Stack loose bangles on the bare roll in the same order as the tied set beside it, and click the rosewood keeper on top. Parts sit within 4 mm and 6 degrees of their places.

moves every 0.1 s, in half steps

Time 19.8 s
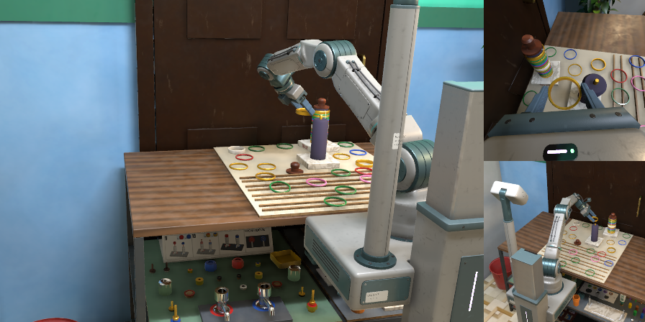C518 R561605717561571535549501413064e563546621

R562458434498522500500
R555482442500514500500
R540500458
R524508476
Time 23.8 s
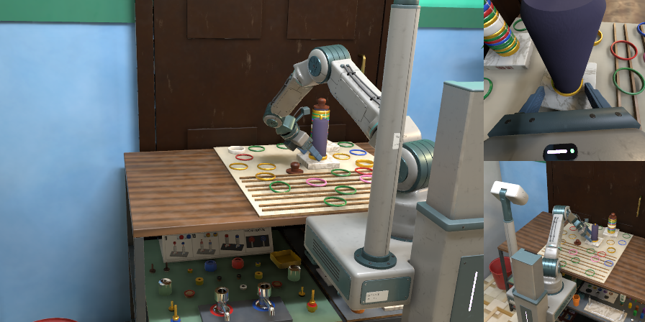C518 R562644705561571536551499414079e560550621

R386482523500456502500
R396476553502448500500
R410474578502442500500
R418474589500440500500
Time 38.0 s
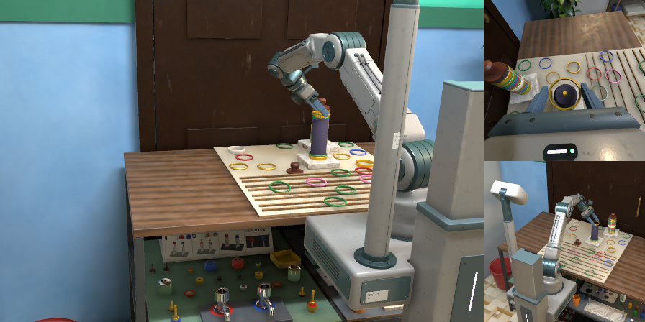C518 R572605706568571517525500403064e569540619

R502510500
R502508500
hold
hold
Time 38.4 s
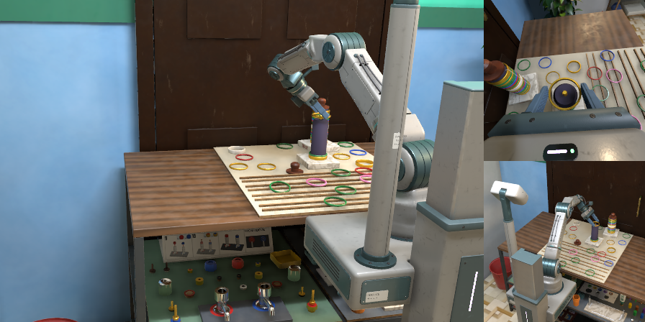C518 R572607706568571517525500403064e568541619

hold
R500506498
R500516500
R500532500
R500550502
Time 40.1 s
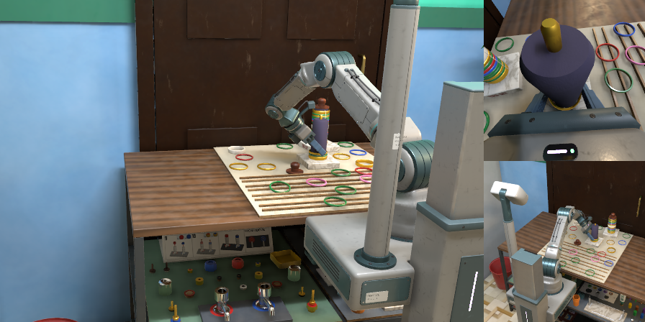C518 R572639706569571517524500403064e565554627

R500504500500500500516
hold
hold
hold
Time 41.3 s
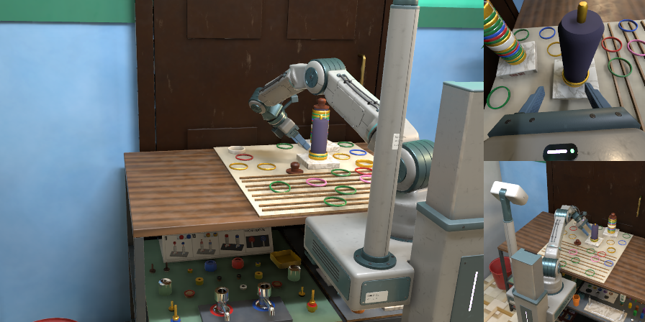C518 R555634711567571524534500406080e559559626

R461476599500440500500
R473488609500428500500
R483496613502422500500
R487502613502422500500
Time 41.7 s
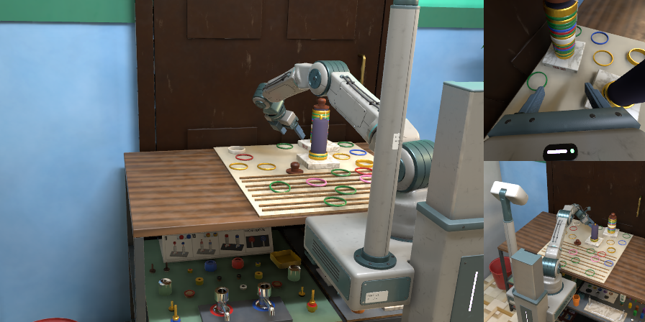C518 R550632733547571553575500434080e562561628

R487510613502424500500
R485518611500428500500
R484524593500440500500
R486526573502458500500
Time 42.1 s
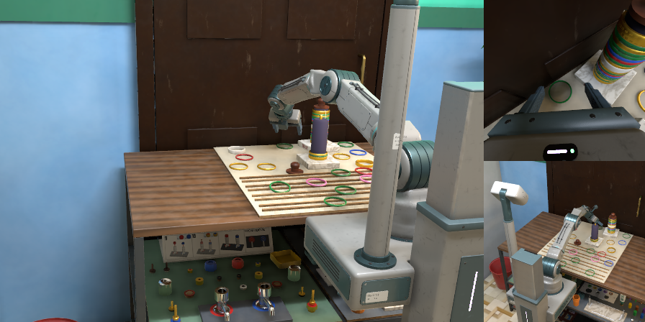C518 R546636753519571567596500473080e571568636

R488522545502476500500
R494516523502488500500
R499510508
R500508502
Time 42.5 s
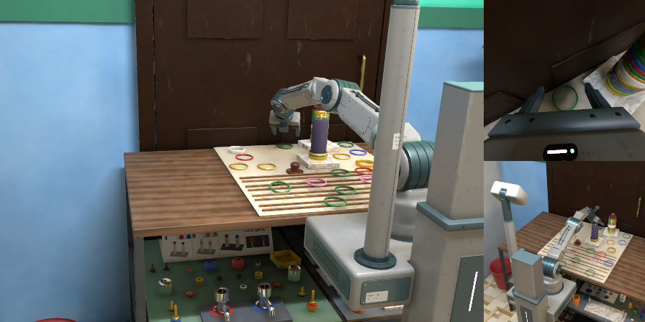C518 R545639757514571569598500481080e573576639

R500508500
hold
hold
R500500500
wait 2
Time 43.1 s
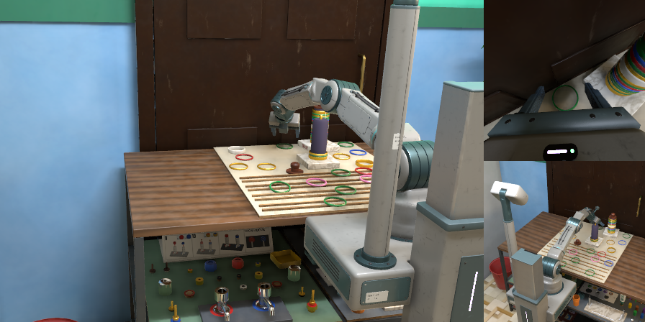C518 R545640758514571570598500481080e573576639

R498514500
R498530498
R498542498
R498540500
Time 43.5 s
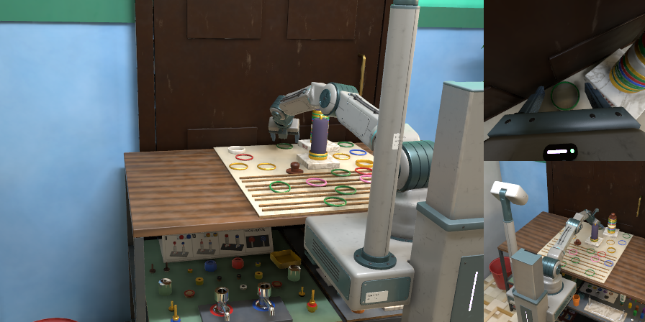C518 R545646757514571570598500481080e572579639

R498534500
R500524500
R500510500
hold
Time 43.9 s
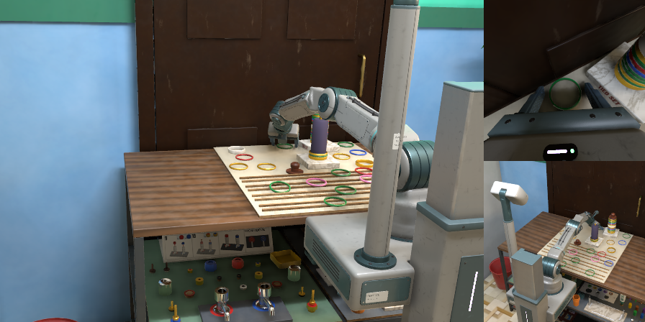C518 R545650757514570570598500481080e572582640

hold
R500502500500498500480
hold
R502502500498500500500
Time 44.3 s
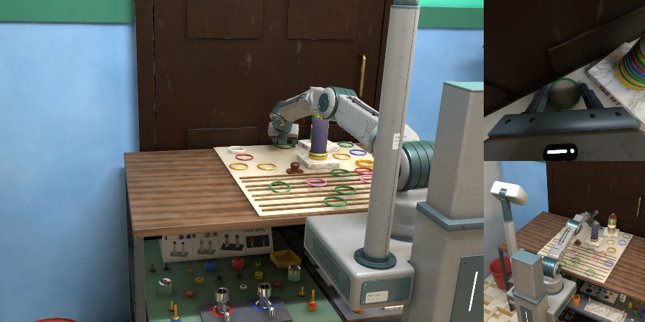C518 R544650757513570570598500482064e572582640

hold
R502494500
R502478498500500500494
R506450491500506500500
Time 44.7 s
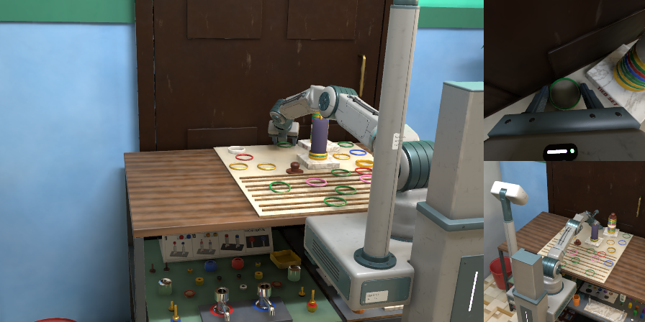C518 R545647757514571569598500481063e572581640

R512422478500516500500
R519410461500530500500
R526408446500542500500
R531412436500552500500
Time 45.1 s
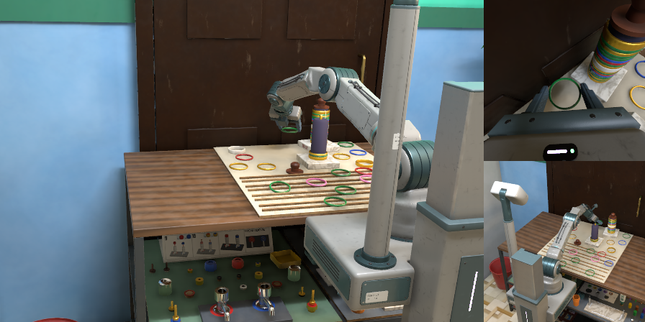C518 R549629749529571565591500459063e570566635

R536416429500562500500
R539422424500568500500
R540426420500568500500
R543430414498568502500
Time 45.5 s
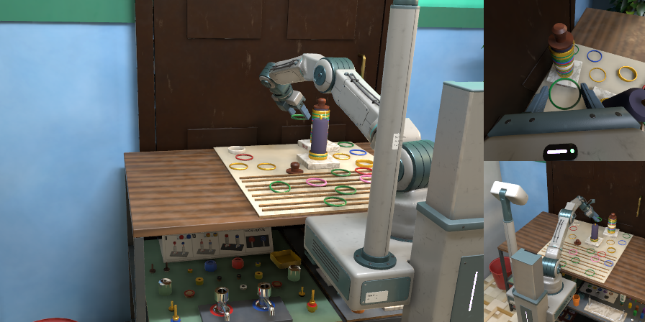C518 R557613733555570545563501423063e565558629

R546436410498566502500
R546444408498558500500e509464483
R547454405498550500500
R543468412500536500500
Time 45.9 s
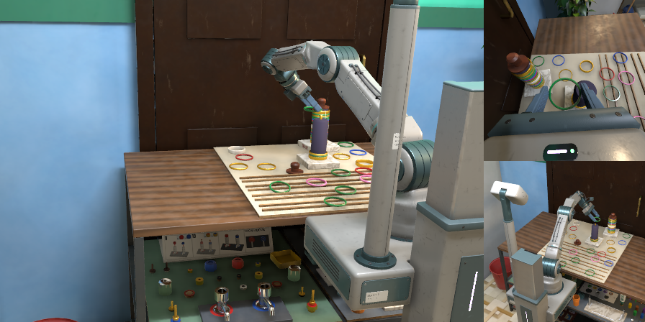C518 R567602715567571521530500404063e567550625

R534488431500520500500
R522502455
R513508474498502500500
R506512487
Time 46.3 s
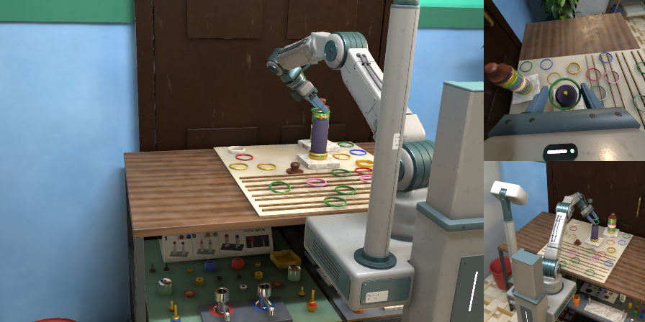C518 R571602706569571517524500403063e570540619

R505516497
R504520503
R504518503
R502514500
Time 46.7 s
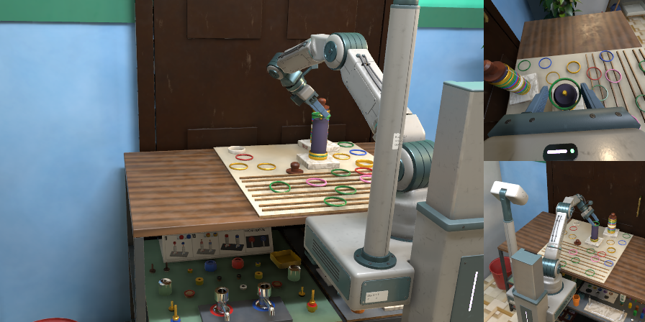C518 R572606706569571517524500403063e570541620

R502508500
hold
hold
R500500500
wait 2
R500506500
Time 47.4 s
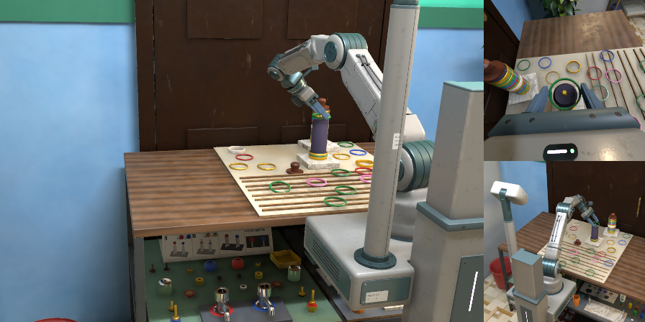C518 R572606706569571517524500403063e570541620

R500516500
R500532500
R500548500
R500564500
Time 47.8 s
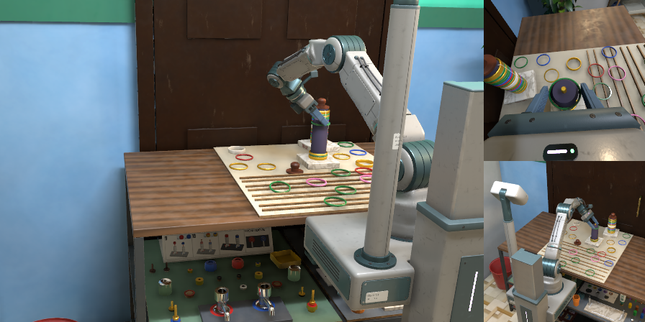C518 R572614706569571517524500403063e569543621

R498576502
R498580502
R500578500
R500568500
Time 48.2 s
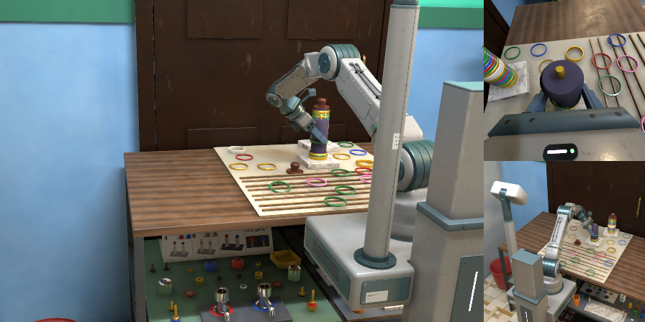C518 R572630706569571517524500403063e567549624

R500556500
R500538500
R500524500
hold
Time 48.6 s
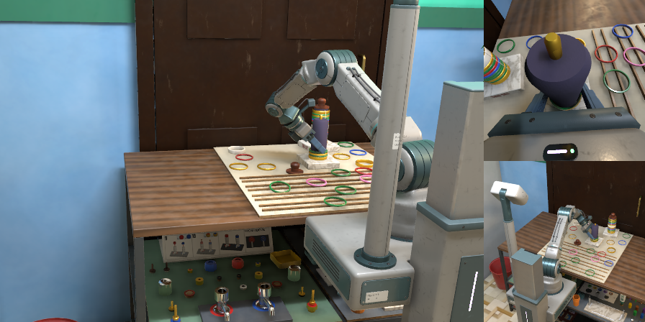C518 R572638706569571517524500403063e566553626

R500502500
hold
hold
R500500500500500500516
hold
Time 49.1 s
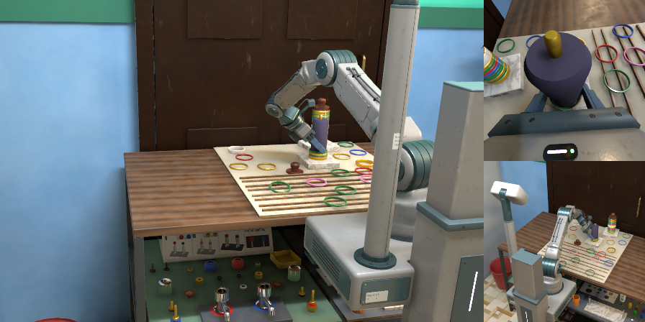C518 R572638706569571517524500403078e566553626

hold
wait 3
R485498495500504500500
R468494488500508500500
R447484469500516500500
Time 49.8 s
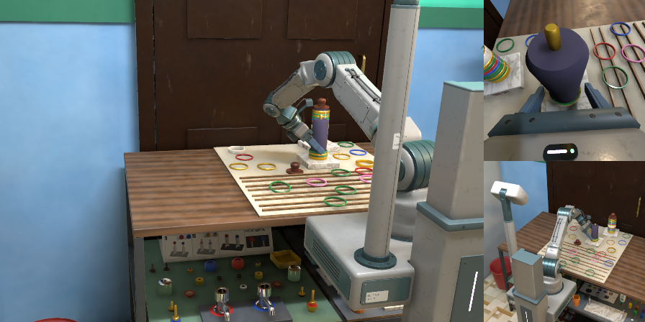C518 R569637705569571515522500402079e564554626

R442476445500526500500
R451470419500536500500
R471472400500542500500
R493478387500548500500
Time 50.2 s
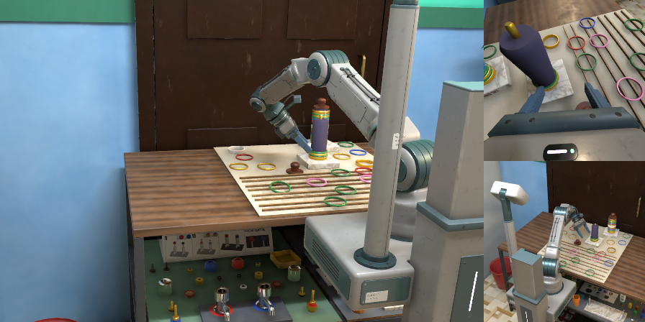C518 R559632690571571499499500400079e559552622

R506486381500552502500
R514492381498556502500
R518496381498558500500
R522500382498560500500
